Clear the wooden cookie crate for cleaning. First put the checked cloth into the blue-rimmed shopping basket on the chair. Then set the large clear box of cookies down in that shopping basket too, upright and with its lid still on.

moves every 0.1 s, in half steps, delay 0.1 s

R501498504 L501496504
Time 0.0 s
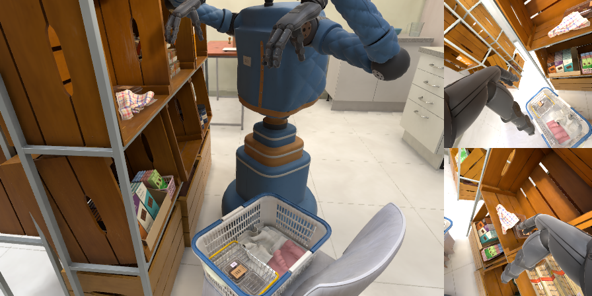C527 R463529515500600500416500446096t517487622i529606624m506607625r482607621e442497594 L540535437500600500584500555096t517513622i529394623m506393625r482393621e616540450

R505508503500502500500e503496497 L496504504499502501500
R511524501499504501500e504490499 L486518505497506505500
R521548500498508504500e510482493 L471536507497512511500
R533572500498514504500e514490480 L457550509494516514500
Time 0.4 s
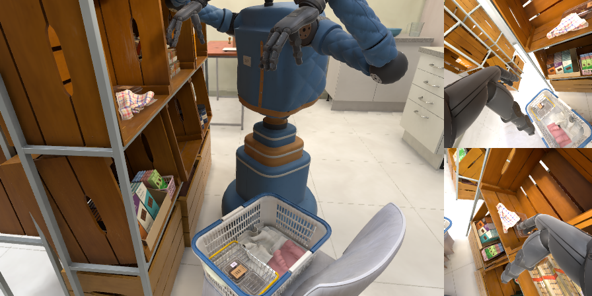C527 R465533515499600500415499447096t517487622i529606623m506607625r482607621e443496594 L537538437497600499585503552096t517513622i529394623m506393625r482393621e615543450

R537588499499516501500e513512464 L441558509492520515500
R537596499499518501500e511534452 L428560513493522517500
R537600502499518501500e514548447 L421554514495524515500e491526505
R537600502499518501500 L417548515494524511500e472516496
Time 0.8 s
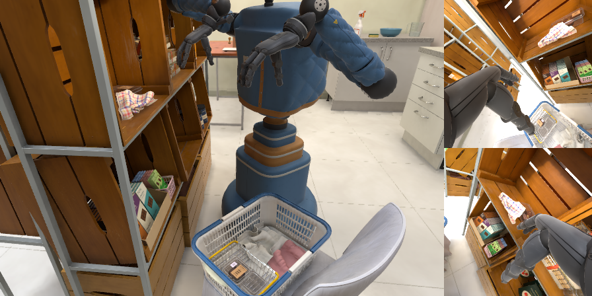C527 R473554514497600499409497459096t517487622i529606623m506607625r482607621e446498586 L523551439485599496591515537096t517513622i529394623m506393625r482393621e613555453

R538598504497518503500 L413536516494524508500e453508486
R537602505499518501500e520568450 L406530517497524505500e436508479
R534600505497520500500e514600458 L403520514497524503500e415512480
R531602505496520498500e513630470 L401512516497524500500e396520486
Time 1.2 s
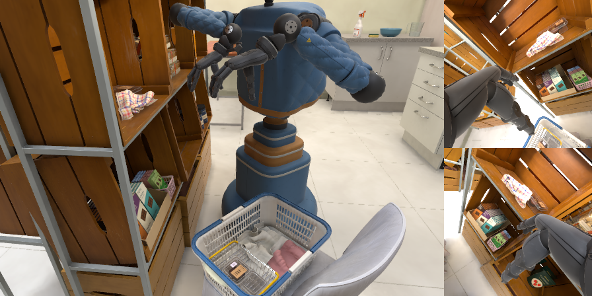C527 R481576514496600498404496472096t517487622i529606623m506607625r482607621e450510575 L503560441480598496596520519096t517513622i529394623m506393625r482393621e604557450

R531602507497520497500e518642484 L400502517497522497500
R531602510497520497500e526636493 L398496518497522494500
R529602509495520497500e532626503 L398488518499522493500
R529602509495520497500e536614511 L398482518499520490500
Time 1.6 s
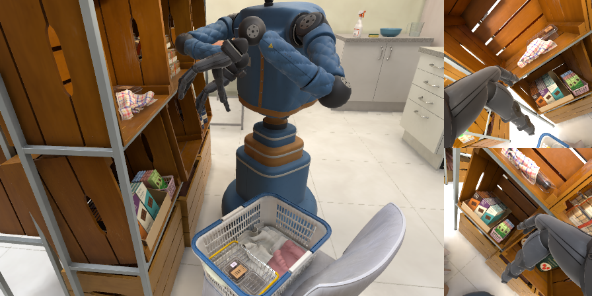C527 R487600515498600497401497487096t517487622i529606623m506607625r482607621e454540570 L480561445484599498599516502096t517513622i529394623m506393625r482393621e579560448

R526602511495520494500e539606519 L401478519498518489500
R525604513495520494500e542602526 L401476519499518487500
R523600514495520494500e541588528 L406472517499516487500
R520592514495518494500e538570525 L414470515499514487500
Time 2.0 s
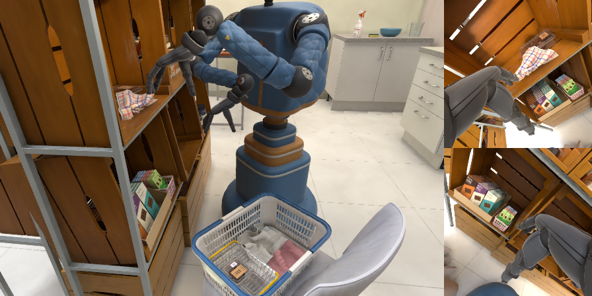C527 R493623517501600494400501503096t517487622i529606623m506607625r482607621e463564574 L458557448494600500599506487096t517513622i529394623m506393625r482393621e552553450

R516574512495514494500e534558526 L434474513498512489500
R511552509496510496500e527542521 L456480510499508493500
R507528507497506497500 L477488507499504496500
R503508503 L493494504
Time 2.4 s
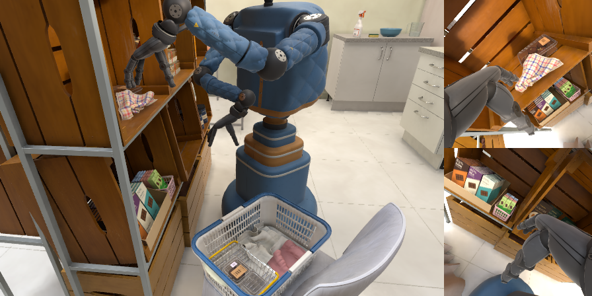C527 R496638519504599491401505513096t517487622i529606623m506607625r482607621e471577579 L445553450502600500598498479096t517513622i529394623m506393625r482393621e534541456

hold
hold
hold
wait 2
R501494504 L503494506
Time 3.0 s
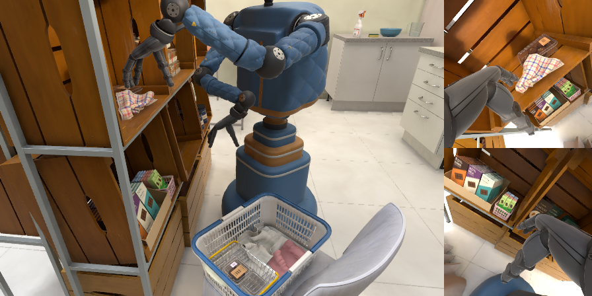C527 R496639519504599490401506513096t517487622i529606623m506607625r482607621e471578580 L445553450502600499598498479096t517513622i529394623m506393625r482393621e533540457

hold
hold
hold
R501514504501504499500 L491500516t500497501i500503501m500503500r500503500
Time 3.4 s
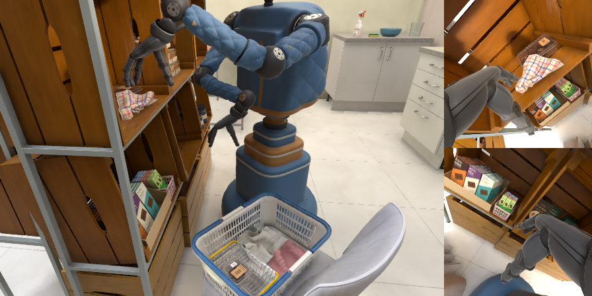C527 R496638519504599490401506513096t517487622i529606623m506607625r482607621e471578580 L445552451502600499598498479096t517513622i529394623m506393625r482393621e533540457

R504534510503506495500 L478504533t500492502i499508501m500509500r501509500
R506558516502508490500 L462512553500502500500t500489501i499511501m500512500r501512500
R507578520502510487500 L449518569t500493501i499505500m500510500r501510500
R510592523504512486500 L443528578t500496500i500504500m500505500
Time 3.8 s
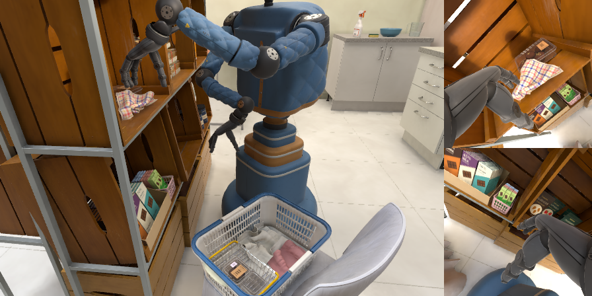C527 R497648522509599492402511519096t517487622i529606623m506607625r482607621e473580582 L439555459502600499598498478083t517503624i528404625m506403625r483404621e529541460

R511596525505512485500e536534519 L443540575499502501500t500498500i500502500m500501500
R513598523505514485500e545540524 L457556557t500490501i500506501m500502500
R510598523504514486500e551538521 L477566537t500499500i500501500m500501500
R509592522502512487500e549526510 L491560516t500494500i500504500m500503500
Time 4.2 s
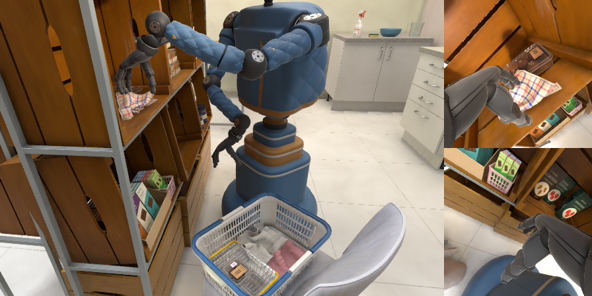C527 R500671527520598494407521529096t517487622i529606623m506607625r482607621e481588586 L428566472502600499597498478073t517497624i528408625m506407625r483407621e521544469

R510580520503510489500e544516498 L498542507t500503499i500499499m500499500
R508560515502508490500 L503530503m500499500
R505538512500506494500 L501524501i500498500m500499500
R501516507 L501512501
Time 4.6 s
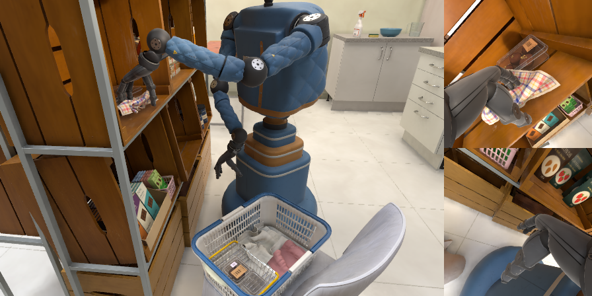C527 R502687530528596495411528536096t517487622i529606623m506607625r482607621e491593587 L427576473502600499597498478074t517498624i528408624m506407625r483407621e522550470

hold
R500496500500500500500
Lt500496500i500502500m500503500r500503500
Lt500494500i500504500m500505500r500505500
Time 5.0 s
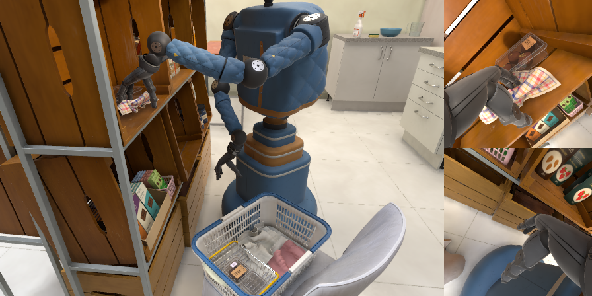C527 R502688531528596495411528537096t517487622i529606623m506607625r482607621e492593587 L427577473502600499597498478075t517499623i528408625m506407625r483407621e522551470

Lt500494500i500504500m500505500
Lt500494500i500504500m500505500r500505500
Lt500495500i500505500m500505500r500505500
Lt500495500i500505500m500505500r500505500
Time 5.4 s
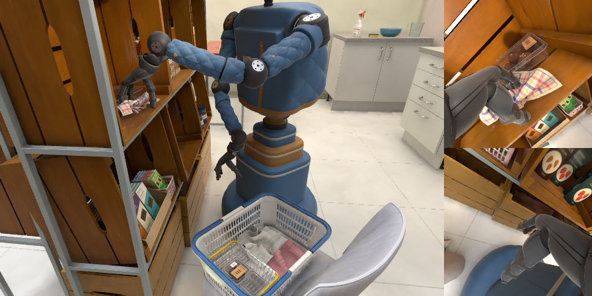C527 R502688531528596495411528537096t517487622i529606623m506607625r482607621e492593587 L427577473502600499597498478062t517492623i527413625m506414625r484413621e522551470

Lt500496500i500505500m500505500r500505500
Lt500496500i500505500m500505500r500505500
Lt500496500i500505500m500505500r500505500
Lt500496500i500505500m500505500r500505500
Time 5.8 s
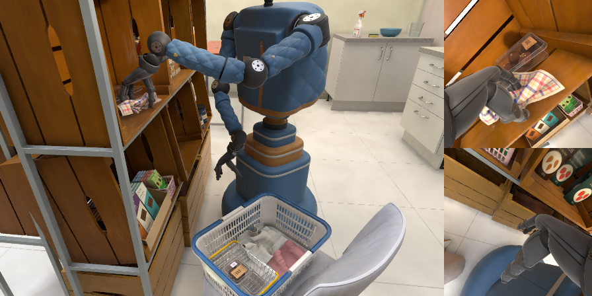C527 R502688531528596495411528537096t517487622i529606623m506607625r482607621e492593587 L427577473502600499597498478051t517487623i527419625m506420625r484420621e522551470

Lt500496500i500505500m500505500r500505500
Lt500496500i500505500m500505500r500505500
Li500505500m500505500r500505500
Lt500496500i499505500m500505500r500505500
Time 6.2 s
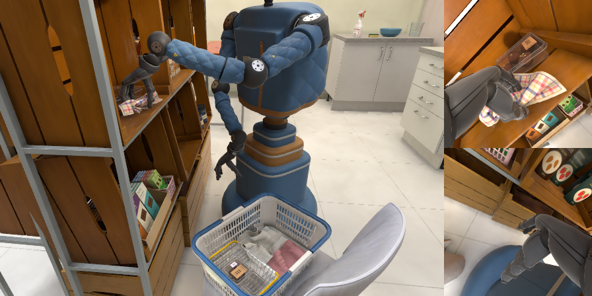C527 R502688531528596495411528537096t517487622i529606623m506607625r482607621e492593587 L427577473502600499597498478040t517482623i526425625m506426625r485426621e522551470

Li499505500m500505500r500505500
Lt499496500i499505500m500505500r500505500
Lt499496500i499506500m500505500r500505500
Lt500496500i499506500m500505500r500505500
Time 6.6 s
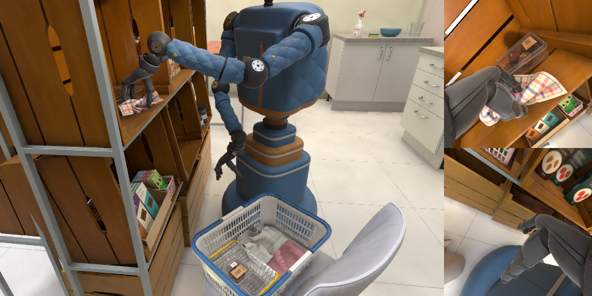C527 R502688531528596495411528537096t517487622i529606623m506607625r482607621e492593587 L427577473502600499597498478030t517478623i525432625m506432625r486432621e522551470

Lt500496500i499506500m500505500r500505500
Lt500495500i499506500m500505500r500505500
Lt500495500i499506500m500505500r500505500
Lt500495500i499506500m500505500r500505500
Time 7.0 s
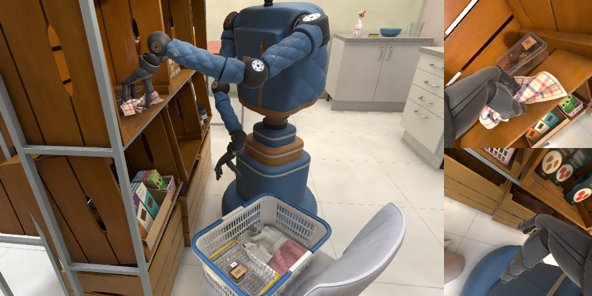C527 R502688531528596495411528537096t517487622i529606623m506607625r482607621e492593587 L427577473502600499597498478018t517473624i525439625m506439625r486438621e522551470

Lt500495500i499507500m500506500r500506500
Lt500495500i499507500m500506500r501506500
Lt500495500i499508499m500506500r501506500
Lt500495500i499507498m500506500r501506500
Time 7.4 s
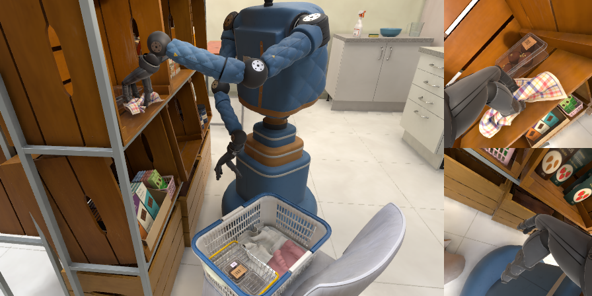C527 R502688531528596495411528537096t517487622i529606623m506607625r482607621e492593587 L427577473502600499597498478005t517467624i524447626m506446625r487445621e522551470

Lt500494500m500506500r501506499
Lt500494499
Lt500492499m500503499
Lt501491498i500504499m500504498r500501500
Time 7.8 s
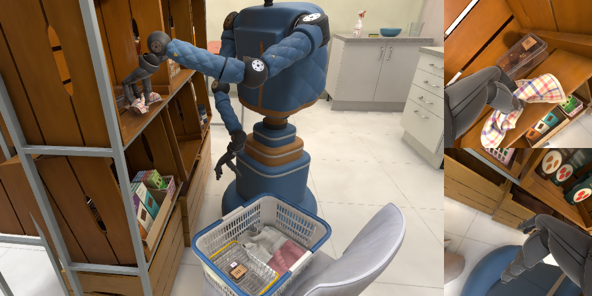C527 R502688531528596495411528537096t517487622i529606623m506607625r482607621e492593587 L427577473502600499597498478000t516465624i524450625m506451626r487452621e522551470

Lt502480493i499511496m500507496
Lt504470486i499518492m500511494
Lt504467485i498519491
hold
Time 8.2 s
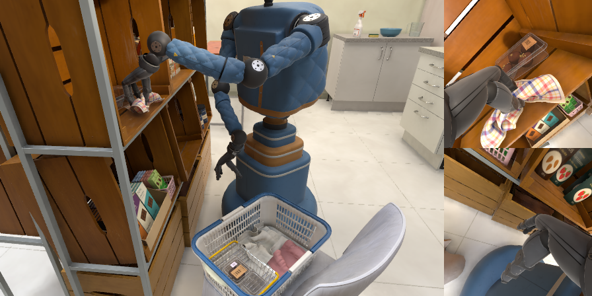C527 R502688531528596495411528537096t517487622i529606623m506607625r482607621e492593587 L427577473502600499597498478000t516463624i524450625m506451625r487452621e522551470

hold
Lt505468485
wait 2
L504482502
L508464500
L517440501
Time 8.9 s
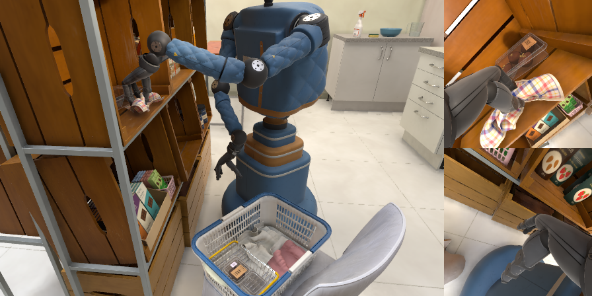C527 R502688531528596495411528537096t517487622i529606623m506607625r482607621e492593587 L427576473502600499597498478000t516463624i524450625m506451625r487452621e522550470

L530426500
L551428497
L571438496
L587460492
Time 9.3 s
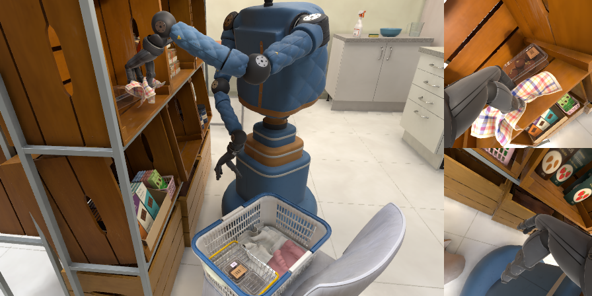C527 R502688531528596495411528537096t517487622i529606623m506607625r482607621e492593587 L434562473501600499597498478000t516463624i524450625m506451625r487452621e525547466

L595478493503502500500
L600488491
L600490491500500500500e573520462
L594492494
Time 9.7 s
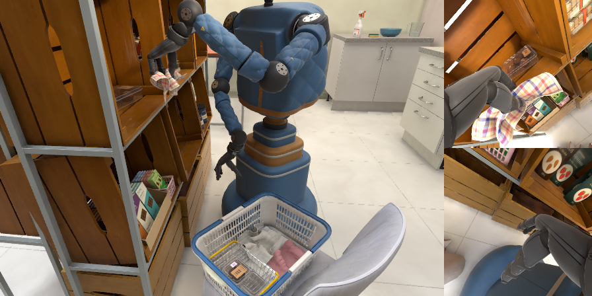C527 R502688531528596495411528537096t517487622i529606623m506607625r482607621e492593587 L454556471500600500597500477000t516463624i524450625m506451625r487452621e538552457

L582492496
L560494498
L538496498
L520498501501500499500
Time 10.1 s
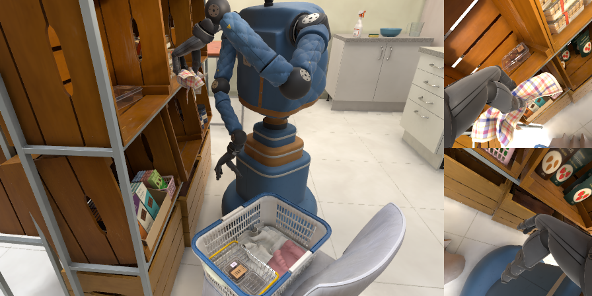C527 R502688531528596495411528537096t517487622i529606623m506607625r482607621e492593587 L471555469500600499597500477000t516463624i524450625m506451625r487452621e552554451

hold
hold
hold
hold
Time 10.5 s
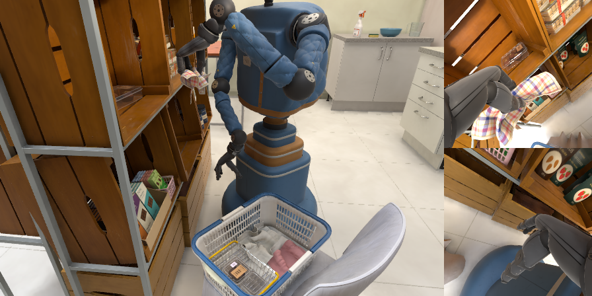C527 R502688531528596495411528537096t517487622i529606623m506607625r482607621e492593586 L474555469500600500597500478000t516463624i524450625m506451626r487452621e554555450

hold
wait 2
R501500501 L500500503
R501508501e496506493 L500508503e499510499
R503520503e488518489 L500520500e497522494
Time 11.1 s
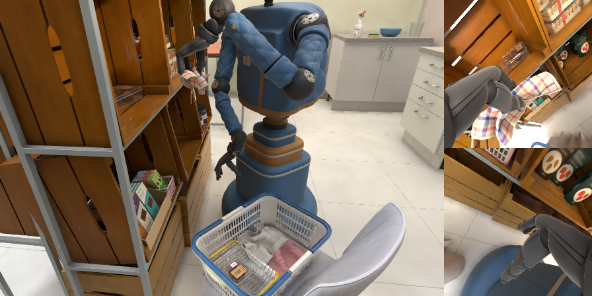C527 R502689531528596495411528537096t517487622i529606623m506607625r482607621e492593586 L473555469500600500597500477000t516463624i524450625m506451626r487452621e554555450

R500530503e482530489 L500532500e496536493
R501540501501500499500e485536489 L499540501e495544491
R501548501e491540487 L500548503500500500500e498550491
R501550501e492542488 L500550503e498550491
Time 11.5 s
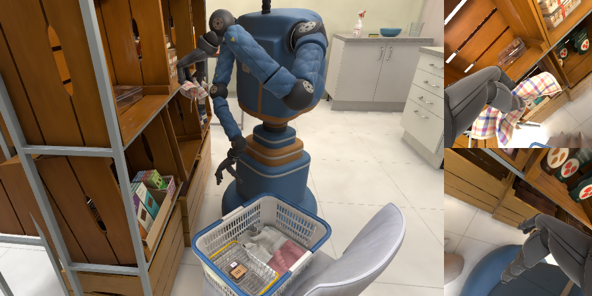C527 R503697531528596495411528537096t517487622i529606623m506607625r482607621e490599584 L473564468501600500597499477000t516463624i524450625m506451626r487452621e554562449

R500542503e486542491 L500542503e495546491
R500538503e483542493 L500536503e492544491
R500538503e483542493 L500536503e493544490
R501538501e485542492 L501540501501500499500e493544490
